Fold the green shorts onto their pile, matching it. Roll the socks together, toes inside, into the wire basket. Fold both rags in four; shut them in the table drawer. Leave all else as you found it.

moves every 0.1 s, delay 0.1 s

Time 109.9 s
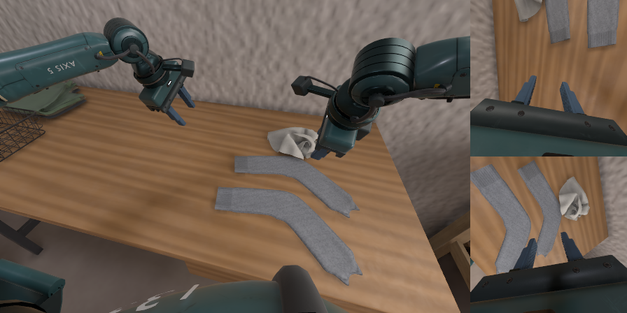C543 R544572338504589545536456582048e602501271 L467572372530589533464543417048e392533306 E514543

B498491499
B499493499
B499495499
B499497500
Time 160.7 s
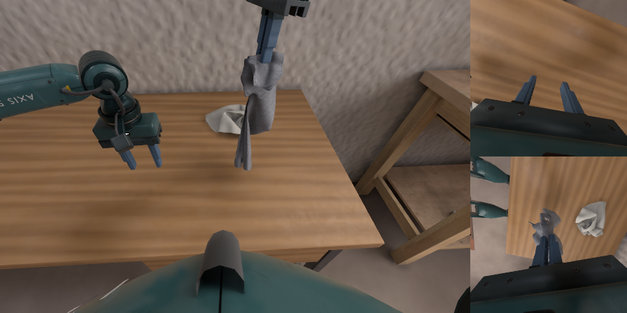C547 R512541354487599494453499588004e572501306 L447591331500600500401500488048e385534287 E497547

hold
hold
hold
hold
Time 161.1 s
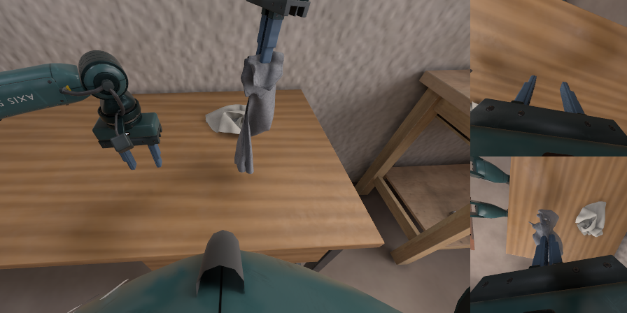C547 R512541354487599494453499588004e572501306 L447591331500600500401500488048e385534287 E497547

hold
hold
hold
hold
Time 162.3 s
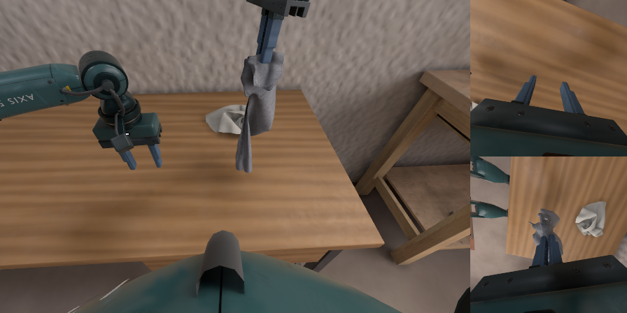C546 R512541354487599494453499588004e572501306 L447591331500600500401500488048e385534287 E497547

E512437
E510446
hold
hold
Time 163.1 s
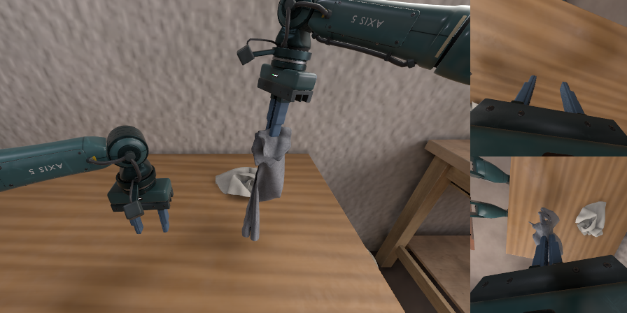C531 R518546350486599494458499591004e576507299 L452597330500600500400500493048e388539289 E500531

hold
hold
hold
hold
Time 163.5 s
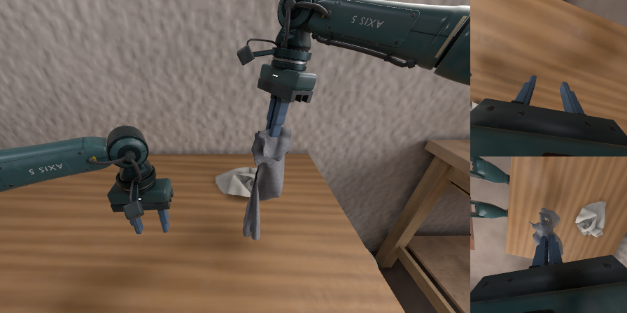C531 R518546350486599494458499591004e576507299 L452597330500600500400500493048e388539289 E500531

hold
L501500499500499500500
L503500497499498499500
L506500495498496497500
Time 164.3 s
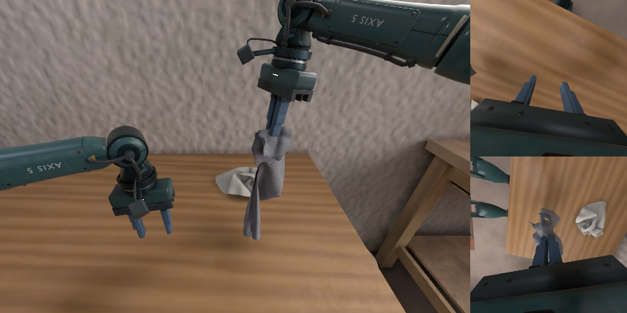C531 R518546350486599494458499591004e576507299 L455596328506600496402505483048e388538289 E500531

L517498487491485492500e500502500
L519496485490483491500e498501498
L521493483488480491500e498500498
L523491482485478492500e500500500
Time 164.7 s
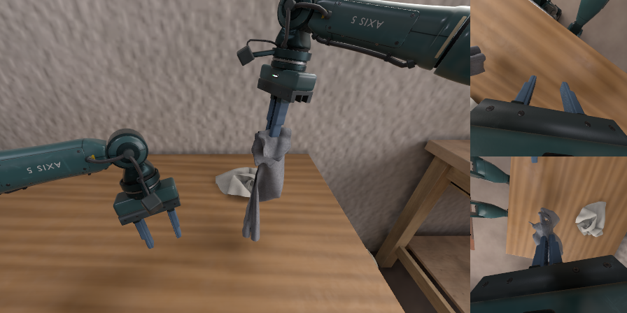C531 R518546350486599494458499591004e576507299 L462595322519597486409512461048e388539289 E500531

R500499500 L524489482483477492500
L525487481481476492500
L526484481479474492500e498501498
L527480481476472493500e498499498
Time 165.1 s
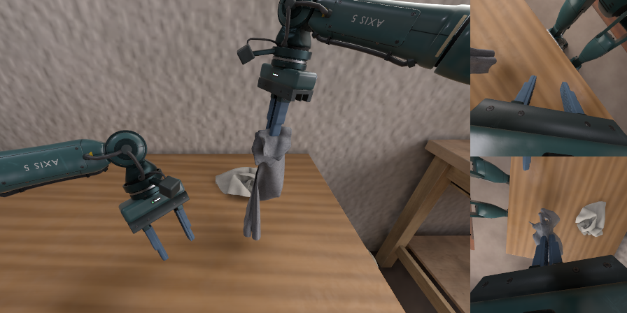C531 R518546350486599494458499591004e576507299 L472591314537589473428509431048e388540289 E500531

L527477482472472494500e499500499
Re501499499 L527474483469472494500e499502499
Re500500499 L527471485466472495500e498501498
L526468487463472497500
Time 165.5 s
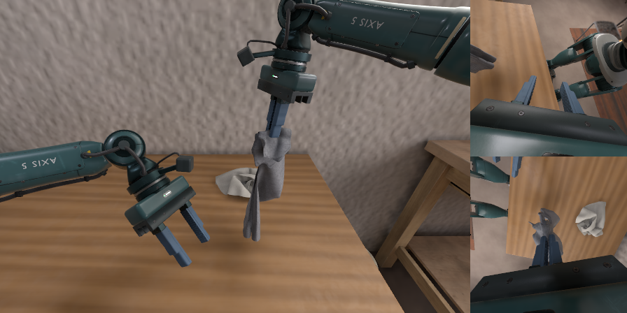C531 R518547350486599494458499591004e576507299 L484582307558572461461482410048e387540289 E500531

L524464490460473499500
L523462493457473499500
L521461496454475500500
L518461500451477501500
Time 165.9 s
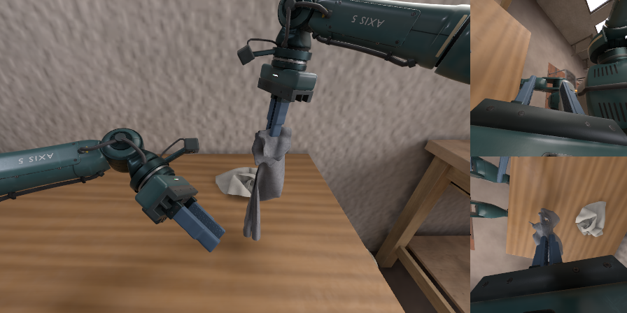C531 R518546350486599494458499591004e576507299 L494567302577545455495433426048e387540288 E500531

L516460504449479502500
L514460508446481502500
L511461512445484502500
L509464516442487502500
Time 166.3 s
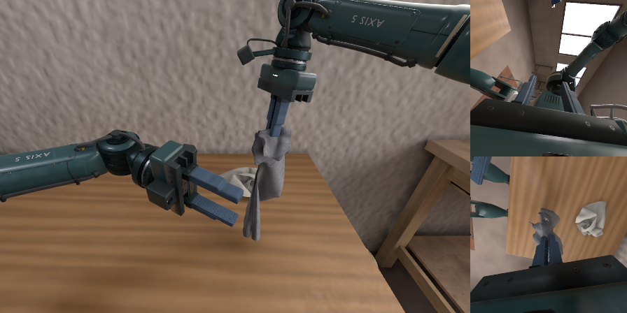C531 R518546350486599494458499591004e576507299 L501550304590514460512401492048e386541288 E500531

L506466520441489501500
L504470522440491500500
L502473524440494500500
L500478526440497499500
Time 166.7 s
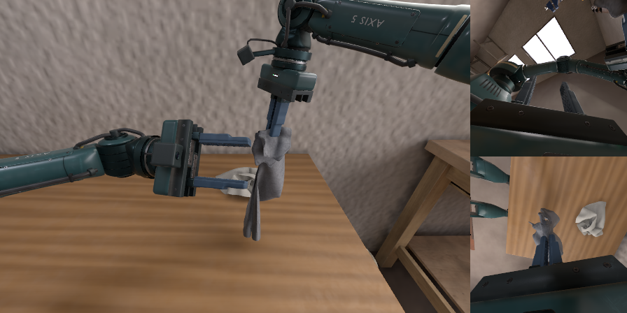C531 R518546350486599494458499591004e576507299 L504536312596487476508430571048e385541287 E500531

L499482527440498498500
L498486527439500496500
L497490527440501495500e499505499
L496495527442502494500e499506499
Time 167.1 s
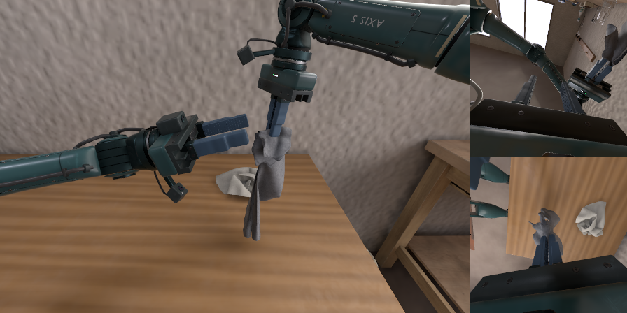C531 R518546350486599494458499591004e576507299 L504528323596472498505510599048e385541286 E500531

L496499525443503493500e499504499
L496502523444504492500e499502499
L496505520446505491500
L497508518448505491500
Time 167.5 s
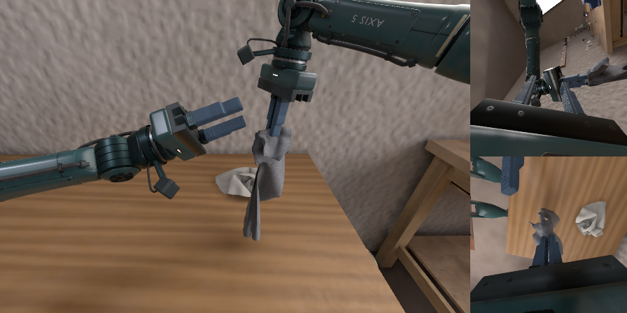C531 R518546350486599494458499591004e576507299 L502527333594470519513580559048e384542286 E500531

L497510516450504491500
L497511514452504490500
L497512511454504490500
L498513509457503490500
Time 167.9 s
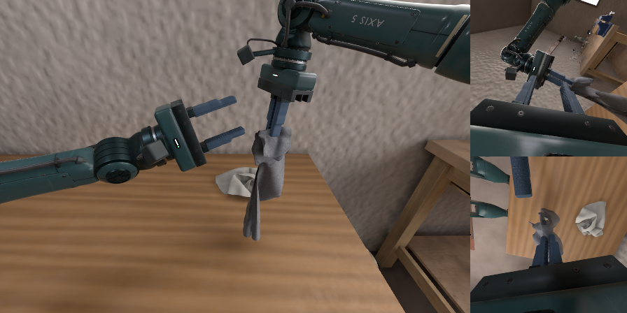C531 R518546350486599494458499591004e576507299 L501531340592477533528595489048e384542285 E500531

L499513507459503490500
L499513505462503491500
L499512503465503492500
L500511501468502492500
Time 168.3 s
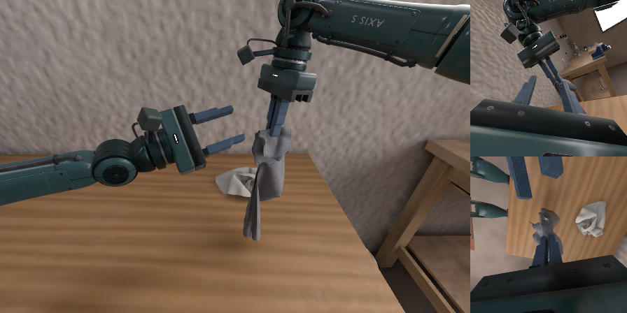C531 R518546350486599494458499591004e576507299 L500536343591487540538567436048e384542285 E500531

L500510500471502493500
L500510499474502494500
L500509499478501494500e499499500
L500507499481501495500e501497500
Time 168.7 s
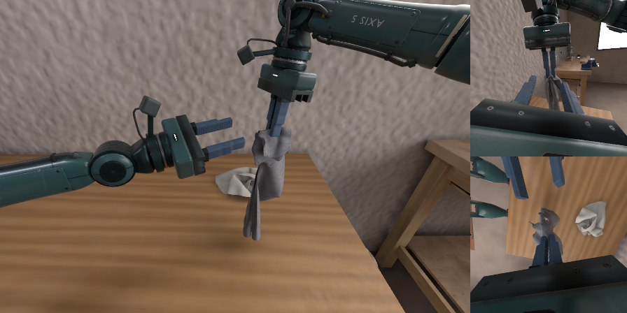C531 R518546350486599494458499591004e576507299 L500541343591495541541530414048e383544285 E500531

L500505499484501496500e499499499
L500504499487501497500e499501499
L500503499491501498500
L501502499495500499500
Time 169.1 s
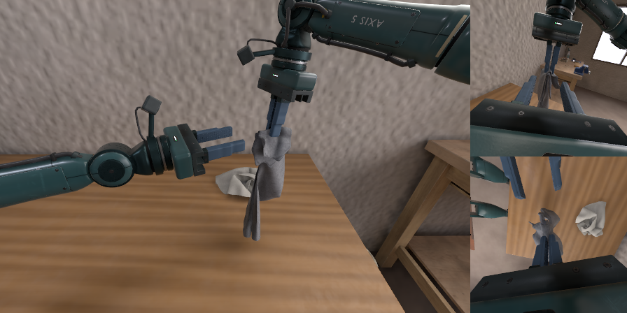C531 R518546350486599494458499591004e576507299 L500543343591499541541505409048e383544285 E500531

L500502500498500499500
hold
hold
L500499500500500500500
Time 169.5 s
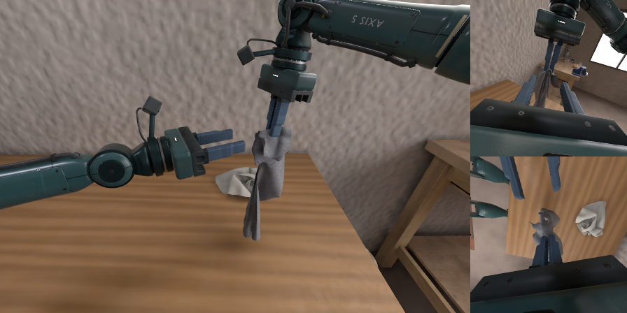C531 R518546350486599494458499591004e576507299 L500544342591500541541500409048e383544285 E500531

hold
hold
hold
R498496500 L500500500500500500504
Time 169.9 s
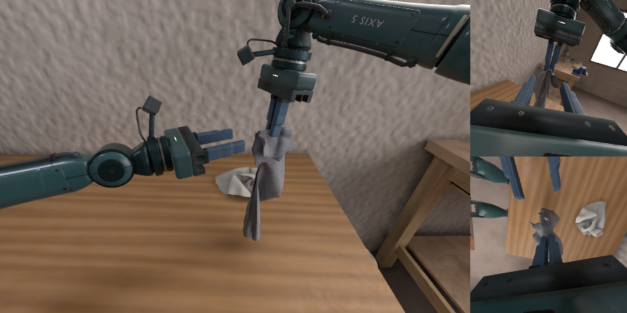C531 R518546350486599494458499591004e576507299 L500544342591500541541500409048e383544285 E500531

R496492499 L500500500500500500508
R493488498
R490486498 L500500500500500500506
R487487497499501500500
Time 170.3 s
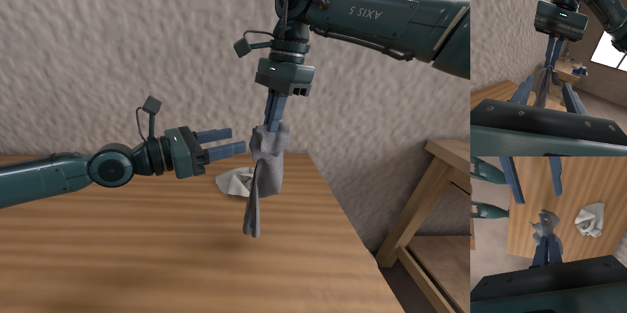C531 R516543349486599494458499591004e574505299 L500544342591500541541500409061e383544285 E500531

R485489496
R483494494
R482497493
R482500492
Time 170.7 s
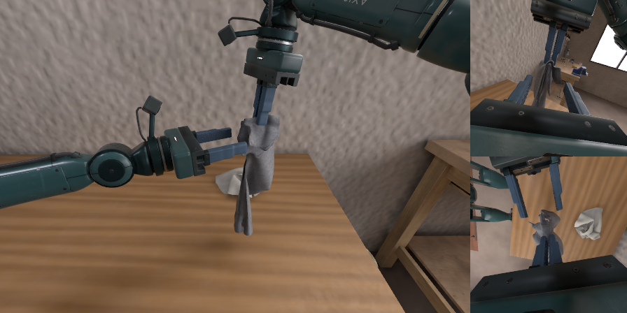C531 R509539348486599493458500591004e569504299 L500544342591500541541500409062e383544285 E500531

R482500492
R483500492
R483500492
R486500493
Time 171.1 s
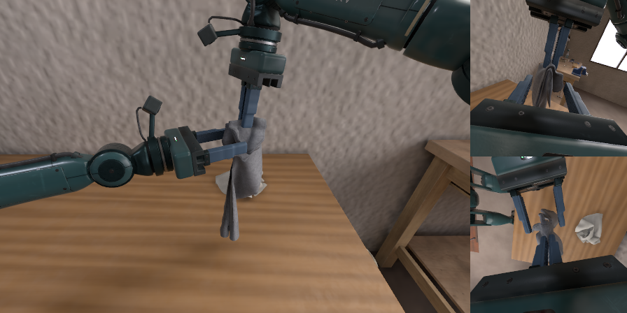C531 R502539344486599493458500591004e565503299 L500544342591500541541500409062e383544285 E500531

R490500495
R495500497
hold
hold
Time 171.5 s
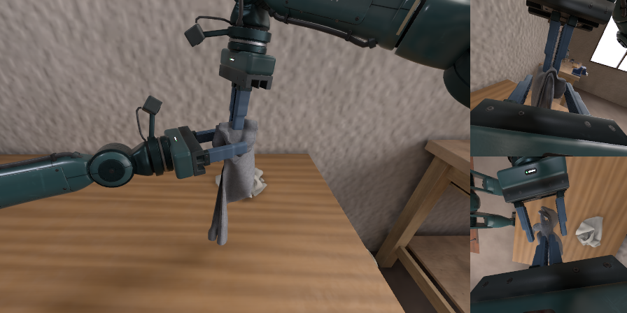C531 R498539342486599493458500591004e563502299 L500544342591500541541500409062e383544285 E500531

hold
hold
hold
hold
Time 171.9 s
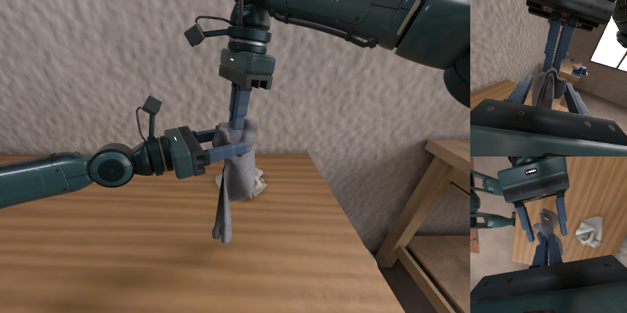C531 R498539342486599493458500591004e563502299 L500544342591500541541500409062e383544285 E500531

hold
hold
hold
hold
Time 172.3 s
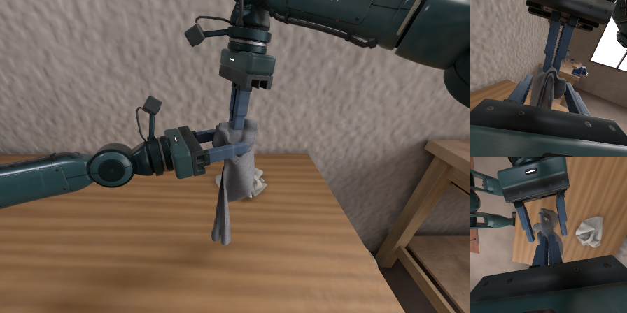C531 R498539342486599493458500591004e563502299 L500544342591500541541500409062e383544285 E500531

hold
L500500500500500500460
L500500500500500500460
L500500500500500500460
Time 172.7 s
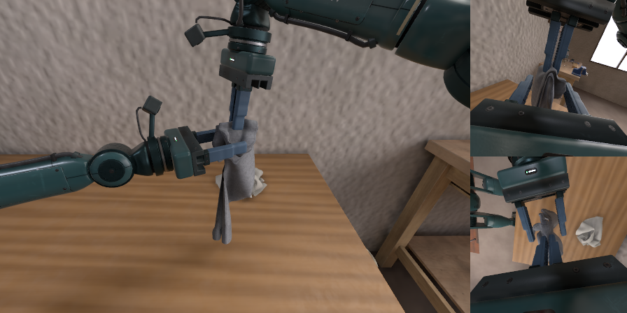C531 R498539342486599493458500591004e563502299 L500544342591500541541500409055e383544285 E500531

hold
hold
hold
hold
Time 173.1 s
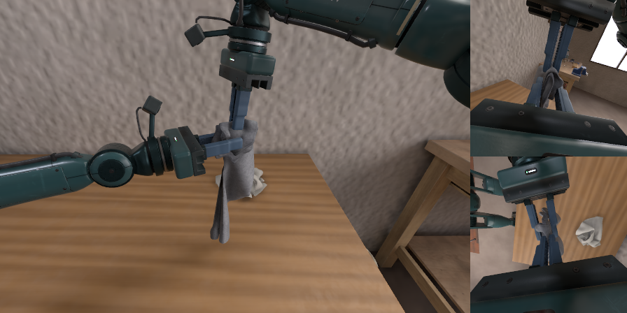C531 R498539342486599493458500591004e563502299 L500544342591500541541500409020e383544285 E500531

hold
L500500500500500500490
L500500500500500500490
L500500500500500500491
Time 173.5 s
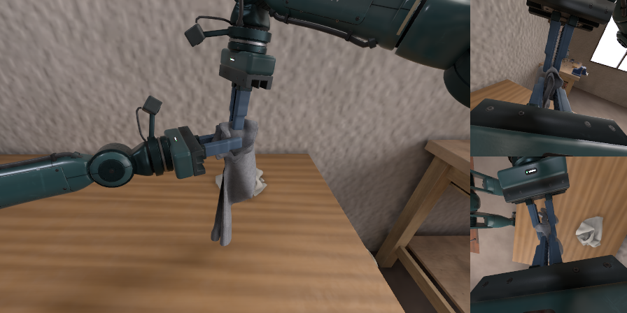C531 R498539342486599493458500591005e563502299 L500544342591500541541500409014e383544285 E500531

L500500500500500500494
L501500500500500500495
L501499499
hold
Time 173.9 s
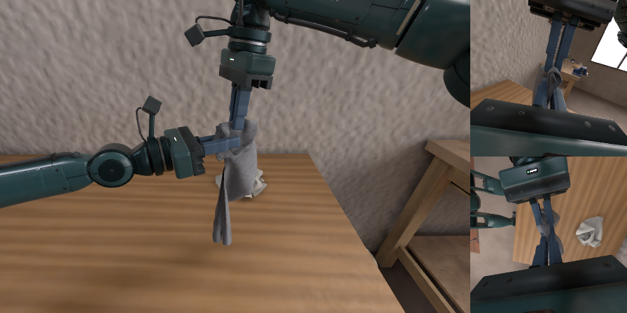C531 R498539342486599493458500591005e563502299 L500544343591500541541500409008e383544285 E500531

hold
L501500499
hold
hold
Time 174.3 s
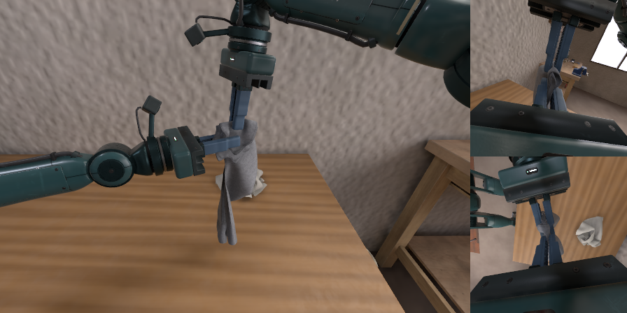C531 R498539342486599493458500591005e563502299 L500544343591500541541500409008e383543284 E500531

hold
hold
R499500500500500500510
R499501500500499500520e499497498
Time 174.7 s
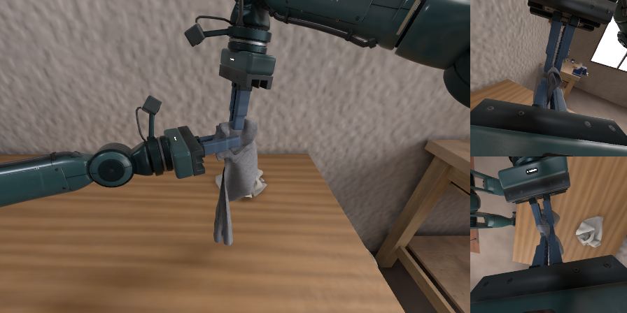C531 R498539342486599493458500591006e563502299 L500544343591500541541500409008e383543285 E500531

hold
R500500501501500500500
R500500501
hold
